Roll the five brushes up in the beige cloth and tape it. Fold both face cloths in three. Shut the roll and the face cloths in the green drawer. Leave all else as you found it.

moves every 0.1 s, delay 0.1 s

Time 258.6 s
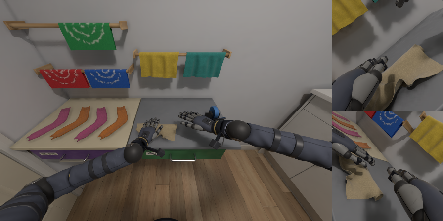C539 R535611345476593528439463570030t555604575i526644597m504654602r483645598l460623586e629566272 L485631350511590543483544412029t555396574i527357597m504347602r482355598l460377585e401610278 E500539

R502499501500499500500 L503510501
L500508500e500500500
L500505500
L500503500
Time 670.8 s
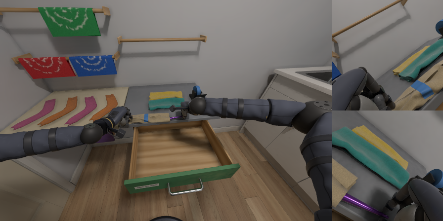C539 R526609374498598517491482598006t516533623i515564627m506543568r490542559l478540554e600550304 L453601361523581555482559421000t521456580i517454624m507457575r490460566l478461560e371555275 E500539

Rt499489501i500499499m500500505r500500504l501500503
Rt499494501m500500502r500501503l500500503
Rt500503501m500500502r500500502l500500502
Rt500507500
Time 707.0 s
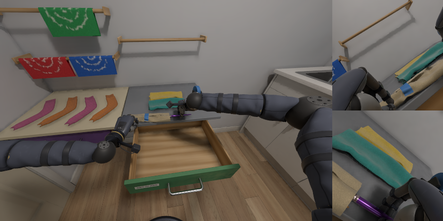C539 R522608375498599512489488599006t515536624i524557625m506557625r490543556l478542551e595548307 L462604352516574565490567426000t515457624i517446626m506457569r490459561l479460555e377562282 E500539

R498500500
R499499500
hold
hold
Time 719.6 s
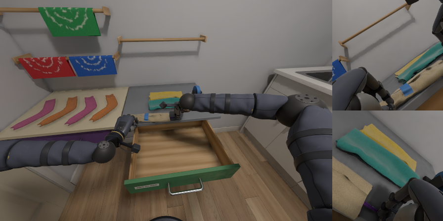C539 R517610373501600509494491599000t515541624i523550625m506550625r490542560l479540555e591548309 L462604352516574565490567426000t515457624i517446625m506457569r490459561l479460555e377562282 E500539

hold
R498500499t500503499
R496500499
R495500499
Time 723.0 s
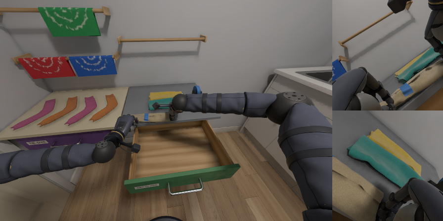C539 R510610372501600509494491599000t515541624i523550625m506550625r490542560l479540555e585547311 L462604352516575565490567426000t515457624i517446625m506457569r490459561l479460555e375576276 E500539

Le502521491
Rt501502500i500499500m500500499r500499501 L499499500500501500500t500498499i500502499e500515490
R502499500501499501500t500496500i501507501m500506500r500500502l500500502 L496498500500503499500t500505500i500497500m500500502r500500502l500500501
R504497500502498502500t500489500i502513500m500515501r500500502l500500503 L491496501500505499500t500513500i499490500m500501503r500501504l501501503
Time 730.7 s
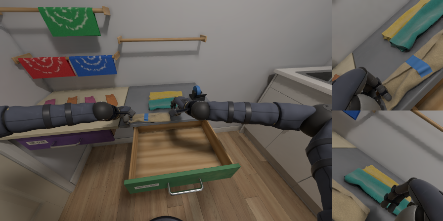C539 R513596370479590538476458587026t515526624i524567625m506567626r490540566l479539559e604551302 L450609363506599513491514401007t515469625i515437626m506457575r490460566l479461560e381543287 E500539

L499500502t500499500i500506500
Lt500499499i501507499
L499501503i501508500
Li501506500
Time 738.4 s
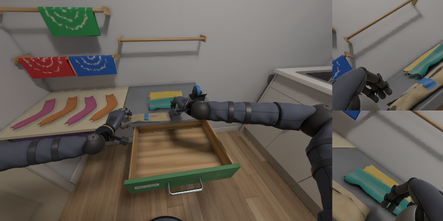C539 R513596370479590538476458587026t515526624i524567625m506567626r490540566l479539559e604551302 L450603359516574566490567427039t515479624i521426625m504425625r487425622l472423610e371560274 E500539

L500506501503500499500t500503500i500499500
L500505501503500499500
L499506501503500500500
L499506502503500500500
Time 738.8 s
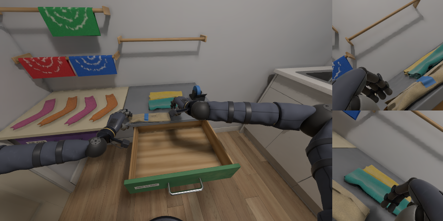C539 R513596370479590538476458587026t515526624i524567625m506567626r490540566l479539559e604551302 L450606360516570569490571430039t515481624i521426625m504426625r487425622l472423610e372563275 E500539

L500506502503500499500
L500505501503500500500
L500504501502500500500
L500503501
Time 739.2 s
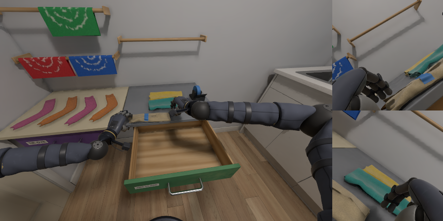C539 R513596370479590538476458587026t515526624i524567625m506567626r490540566l479539559e604551302 L450608361517567572491574433039t515481624i521426625m504426625r487425622l472423610e372565275 E500539

L500501500501500500500
L500500500
L500500500
hold
hold
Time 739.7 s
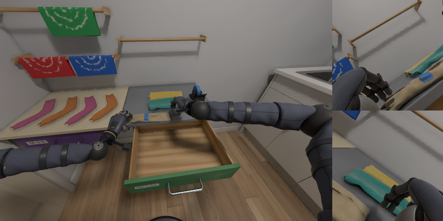C539 R513596370479590538476458587026t515526624i524567625m506567626r490540566l479539559e604551302 L450608361517567573491574434040t515481624i521426625m504426625r487425622l472423610e373565275 E500539

L500501500
L500502500
L500503500
L500504499
L500505499
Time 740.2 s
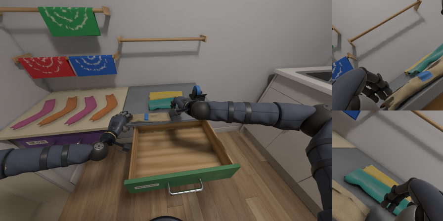C539 R513596370479590538476458587026t515526624i524567625m506567626r490540566l479539559e604551302 L450610361517567573491574434040t515481624i521426625m504426625r487425622l472423610e373566275 E500539

L500506500
L500506500
L500506499
L500506499
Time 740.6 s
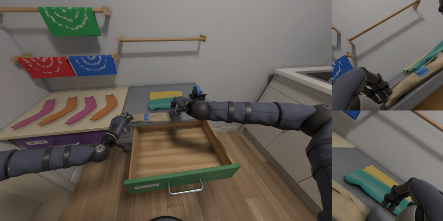C539 R513596370479590538476458587026t515526624i524567625m506567626r490540566l479539559e604551302 L450612361517567573491574434040t515481624i521426625m504426625r487425622l472423610e373567276 E500539

L500505500
L501503500e502500503
L501502499e501499502
Le501500501
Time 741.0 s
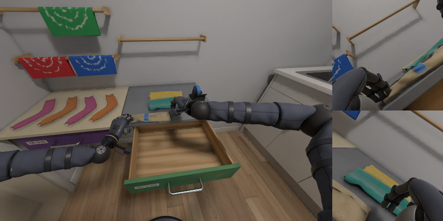C539 R513596370479590538476458587026t515526624i524567625m506567626r490540566l479539559e604551302 L450614361517567573491574434040t515481624i521426625m504426625r487425622l472423610e374568276 E500539

L500501500
hold
hold
hold
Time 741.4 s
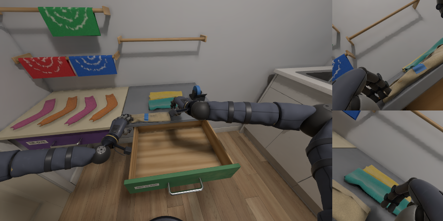C539 R513596370479590538476458587026t515526624i524567625m506567626r490540566l479539559e604551302 L450614361517567573491574434040t515481624i521426625m504426625r487425622l472423610e374568276 E500539

hold
hold
hold
hold
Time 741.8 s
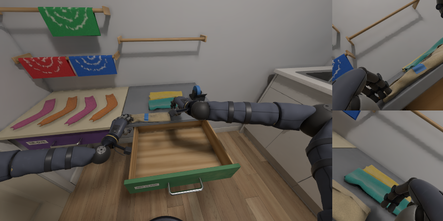C539 R513596370479590538476458587026t515526624i524567625m506567626r490540566l479539559e604551302 L450614361517567573491574434040t515481624i521426625m504426625r487425622l472423610e374568276 E500539

hold
hold
hold
hold
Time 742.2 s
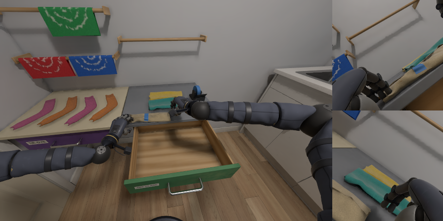C539 R513596370479590538476458587026t515526624i524567625m506567626r490540566l479539559e604551302 L450614361517567573491574434040t515481624i521426625m504426625r487425622l472423610e374568276 E500539

hold
hold
Li501501500
hold
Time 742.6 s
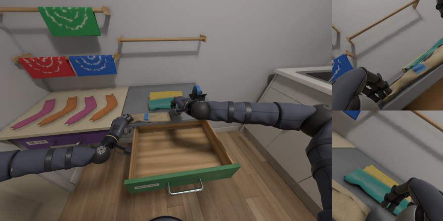C539 R513596370479590538476458587026t515526624i524567625m506567626r490540566l479539559e604551302 L450614361517567573491574434040t515481624i521426625m504426625r487425622l472423610e374568276 E500539

hold
hold
hold
Li499501500
hold
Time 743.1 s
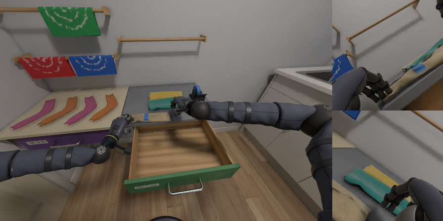C539 R513596370479590538476458587026t515526624i524567625m506567626r490540566l479539559e604551302 L450614361517567573491574434040t515481624i522426625m504426625r487425622l472423610e374568276 E500539

hold
hold
hold
hold
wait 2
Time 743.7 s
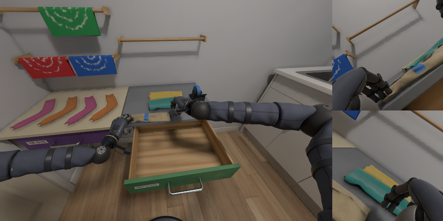C539 R513596370479590538476458587026t515526624i524567625m506567626r490540566l479539559e604551302 L450614361517567573491574434040t515481624i521426625m504426625r487425622l472423610e374568276 E500539

hold
hold
Li500500501
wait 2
Li500500499
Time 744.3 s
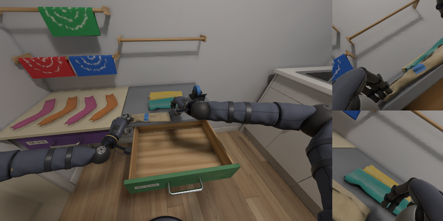C539 R513596370479590538476458587026t515526624i524567625m506567626r490540566l479539559e604551302 L450614361517567573491574434040t515481624i521426626m504426625r487425622l472423610e374568276 E500539

hold
Li500500499
hold
hold
L500500499
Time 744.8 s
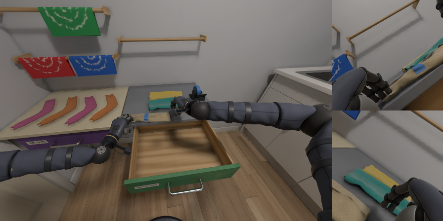C539 R513596370479590538476458587026t515526624i524567625m506567626r490540566l479539559e604551302 L450614361517567573491574434040t515481624i521426625m504426625r487425622l472423610e374568276 E500539

L500501499
L500502498m500499500
L500502497
L501502495
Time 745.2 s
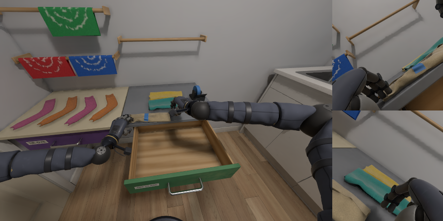C539 R513596370479590538476458587026t515526624i524567625m506567626r490540566l479539559e604551302 L450614360517567573491574434041t515481624i521425625m504425625r487425622l472423610e373568276 E500539

L501501494m500501500
L501501494
L500501494
L501500494i500501500m499502500
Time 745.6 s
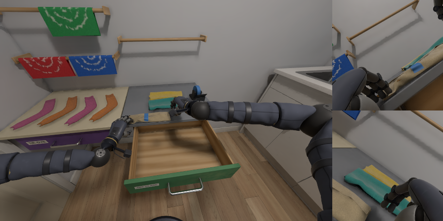C539 R513596370479590538476458587026t515526624i524567625m506567626r490540566l479539559e604551302 L450615358517567573491574434041t515481624i521425625m504425625r487425622l472423610e373568275 E500539

L501500495
L501500495m500501500
L500500495
Lm501500500
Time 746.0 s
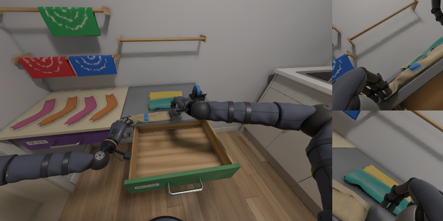C539 R513596370479590538476458587026t515526624i524567625m506567626r490540566l479539559e604551302 L451615355517567573491574434040t515481624i521426625m504426625r487425622l472423610e373569274 E500539

L500500499
hold
hold
hold
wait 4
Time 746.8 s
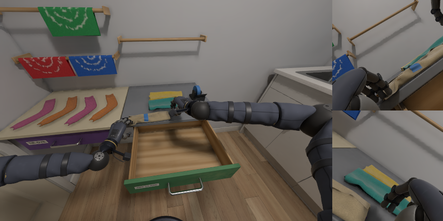C539 R513596370479590538476458587026t515526624i524567625m506567626r490540566l479539559e604551302 L451615355517567573491574434040t515481624i521426625m504426625r487425622l472423610e372569274 E500539

hold
hold
hold
Lm499501499
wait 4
Lm501500500
Lm501500501
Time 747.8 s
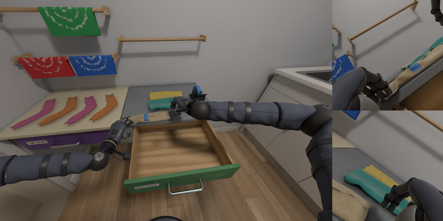C539 R513596370479590538476458587026t515526624i524567625m506567626r490540566l479539559e604551302 L451615355517567573491574434040t515481624i521426625m504426625r487425622l472423610e372569274 E500539

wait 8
Lm499500499
hold
hold
hold
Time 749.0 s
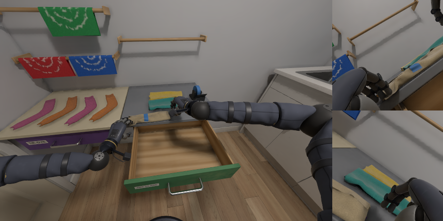C539 R513596370479590538476458587026t515526624i524567625m506567626r490540566l479539559e604551302 L451615355517567573491574434040t515481624i521426625m504426625r487425622l472423610e372569274 E500539

hold
hold
hold
hold
hold
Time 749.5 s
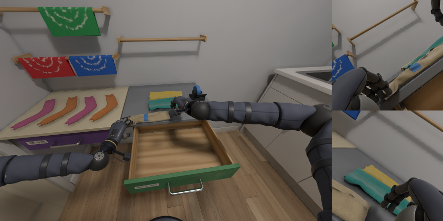C539 R513596370479590538476458587026t515526624i524567625m506567626r490540566l479539559e604551302 L451615355517567573491574434040t515481624i521426625m503426625r487425622l472423610e372569274 E500539

hold
hold
hold
hold
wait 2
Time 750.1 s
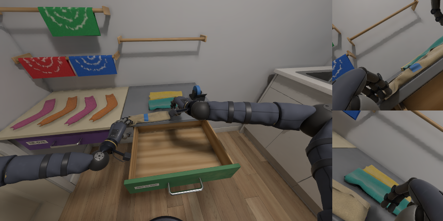C539 R513596370479590538476458587026t515526624i524567625m506567626r490540566l479539559e604551302 L451615355517567573491574434040t515481624i521426625m503426625r487425622l472423610e372569274 E500539

hold
hold
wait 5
Lr500501500l500499500
Lt500496500i500504500m501504500r500505500l500504500
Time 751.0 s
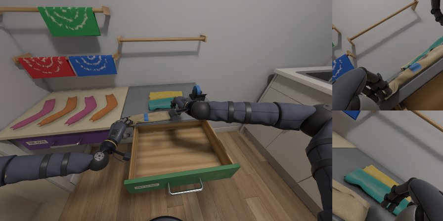C539 R513596370479590538476458587026t515526624i524567625m506567626r490540566l479539559e604551302 L451615355517567573491574434040t515481624i521426625m503426625r488425622l472423610e372569274 E500539

L501499500r500505500
Lt500496500i500504500r500505500
L501499500501500500500t500497500i500505500m500504500r500505500l500504500
L500498501t500497500i500505500m500504500r500505500l500504500
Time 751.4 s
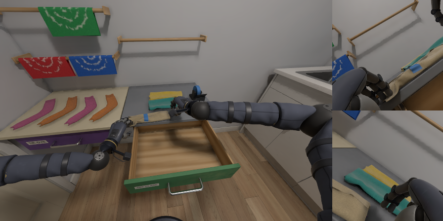C539 R513596370479590538476458587026t515526624i524567625m506567626r490540566l479539559e604551302 L451614355517566573491575434032t515477624i521430625m504429625r488432622l472427610e373569274 E500539

L500498501501500499500t500497500i500505500m500504500r500505500l500505500
L500499501t499497500i500505500m500504500r500505500l500506500
L500499501501500500500t499497500i500505500m500504500r500505500l500506500
L501499501501500500500t500496500i500506499m500504500r500503500l501506500
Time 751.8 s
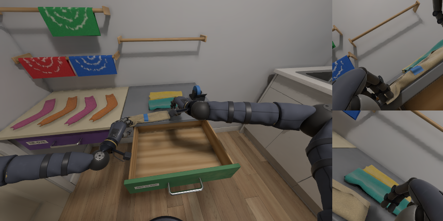C539 R513596370479590538476458587026t515526624i524567625m506567626r490540566l479539559e604551302 L451614356517565574491576435023t515473624i521435626m504434625r487438622l472435610e373569274 E500539

L501499501501500500500t500496500i500507499m500504500r500499500l501506500
L500499501501500500500t500496500i500506500m500504500l500506500
L500498501501500500500t500496500i500505500m500505500l500506499
L500499502501500500500t500496500i500506500m500505500l500506499e501497503
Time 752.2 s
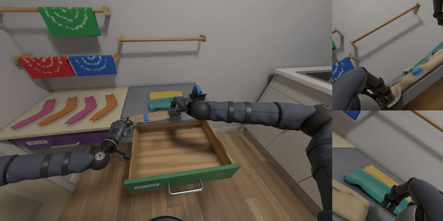C539 R513596370479590538476458587026t515526624i524567625m506567626r490540566l479539559e604551302 L451613356517564575491577437014t515468624i521440626m504439625r487437622l472442609e373569274 E500539

L500499502501500500500t500496500i500507499m500505500l500506500
L500499501501500500500t500496500i500507499m500505500
L500499501501500500500t500496500i500507499m500505500l500505500
L500499502501500500500t500496500i499507499m500506499
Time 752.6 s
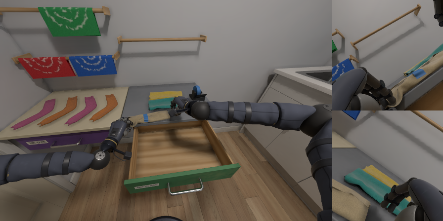C539 R513596370479590538476458587026t515526624i524567625m506567626r490540566l479539559e604551302 L451612357517562576491578438004t515463624i522446626m504444626r487437622l472449609e373569275 E500539

Lt500496500i499507498m500506499
L500500501t500495500m500506499
L500500501501499500500t500494499i500503499m500506499
Lt500494500i500501500m500502499r500501500
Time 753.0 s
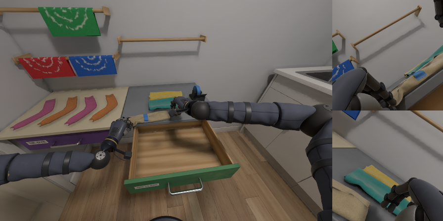C539 R513596370479590538476458587026t515526624i524567625m506567626r490540566l479539559e604551302 L452611357517561577492579439000t515462625i521449626m504447627r487437622l472451609e373569276 E500539

L500501501500500500500t500492497i499505498m500503498
Lt501487495i499508497m501505497r500502499
Lt501484494i499511496m501507497r500502499
hold
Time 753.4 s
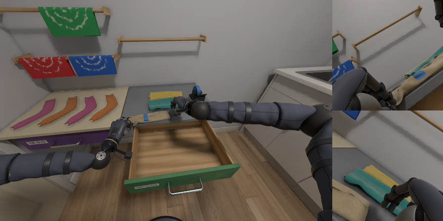C539 R513596370479590538476458587026t515526624i524567625m506567626r490540566l479539559e604551302 L452611357517561577491579439000t515461625i521448626m504447626r487439621l472451609e373569276 E500539

hold
hold
hold
L500498500499500500500
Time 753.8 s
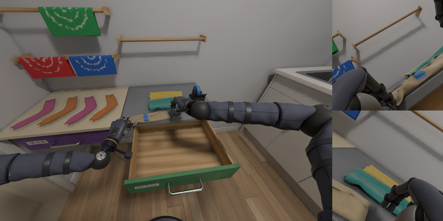C539 R513596370479590538476458587026t515526624i524567625m506567626r490540566l479539559e604551302 L452611357517561577491579439000t515461625i522449626m504447626r487440621l472451609e373569276 E500539

L500496500498500500500
L500493501497500500500
L500490500496500500500
L500489500496500500500
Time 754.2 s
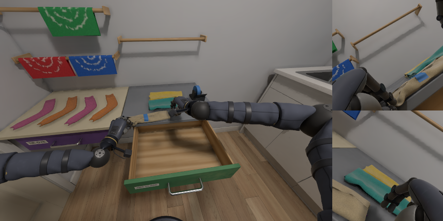C539 R513596370479590538476458587026t515526624i524567625m506567626r490540566l479539559e604551302 L452609357517565574491576436000t515461625i522449626m504449626r487440621l472451609e373567275 E500539

L500490501496500501500
L500491503496500501500
L500491504494500501500
L499490505493500501500
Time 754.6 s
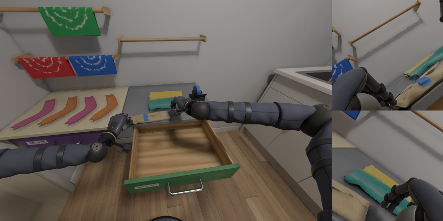C539 R513596370479590538476458587026t515526624i524567625m506567626r490540566l479539559e604551302 L452605358516570570491571431000t515461625i522449626m504449625r487440621l472451609e372563274 E500539

L499490505494500501500
L499492505494500501500
L500493504495500500500
L500495502
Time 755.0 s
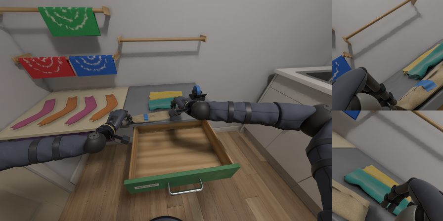C539 R513596370479590538476458587026t515526624i524567625m506567626r490540566l479539559e604551302 L451602360516576563490565425000t515461625i522449626m504449625r487440621l472451609e372559275 E500539

hold
hold
L500500500
hold
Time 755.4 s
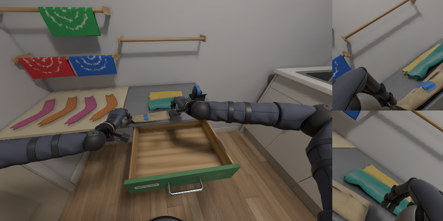C539 R513596370479590538476458587026t515526624i524567625m506567626r490540566l479539559e604551302 L451601360516576563490565424000t515461625i522449626m504449625r487440621l472451609e372559275 E500539

hold
hold
L500500500
hold
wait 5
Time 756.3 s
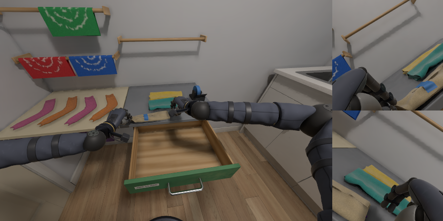C539 R513596370479590538476458587026t515526624i524567625m506567626r490540566l479539559e604551302 L451601360516576563490565424000t515461625i522449626m504449625r487440621l472451609e372559275 E500539

hold
hold
hold
hold
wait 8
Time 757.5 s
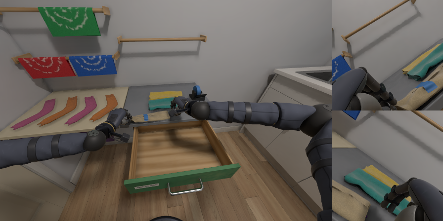C539 R513596370479590538476458587026t515526624i524567625m506567626r490540566l479539559e604551302 L451601360516576563490565424000t515461625i522449626m504449625r487440621l472451609e372559275 E500539

hold
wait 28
L500498501498500501500
L500496502497500501500
L500494504496500501500
